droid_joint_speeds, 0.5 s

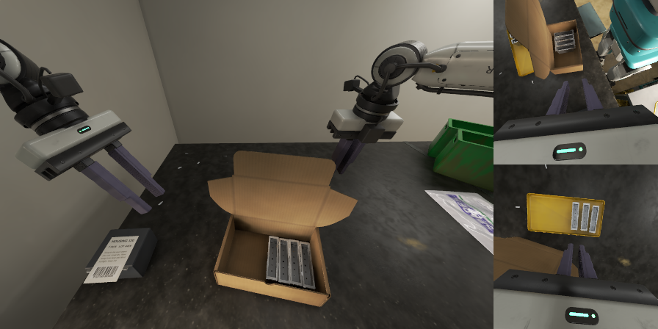R joints 127 43 -119 92 -69 80 41, 522 -254 245, 15 2 -99, 1 -100 -2, 15. L joints 106 65 -84 109 -53 88 -51, 380 193 281, -9 -49 -87, -98 18 0, 34. Torso joints 387. Base. Head 0 37. Camera 157 0 531, 80 0 -60, 0 -100 0

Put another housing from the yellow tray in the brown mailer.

[-0.52, -0.33, -0.09, -0.44, -0.21, -0.53, -0.16, 0.89, 0.00, 0.00, 0.00, 0.00, 0.00, 0.00, 0.00, 0.74, -0.002, 0.000, 0.000, 0.000, 0.00, 0.00]
